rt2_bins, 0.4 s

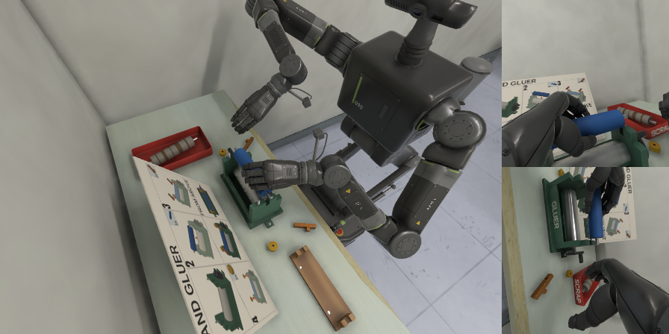R 456 -193 122, 31 -49 -82, 84 54 0, 84, tips 15 -3 124, 21 96 126, 4 96 125, -12 96 122, -28 96 107. L 547 4 139, 45 -63 -63, -81 0 -58, 32, tips 14 -21 124, 21 -69 125, 4 -67 125, -13 -63 121, -28 -63 109. Base. Camera 740 320 681, -30 -49 -82, -87 48 2

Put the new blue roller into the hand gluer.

0 128 128 128 128 128 128 32 128 128 128 128 128 128 128 128 128 128 128 128 128 128 128 131 128 127 119 128 119 209 128 128 128 128 128 128 128 128 128 128 128 128 128 128 128 128 128 128
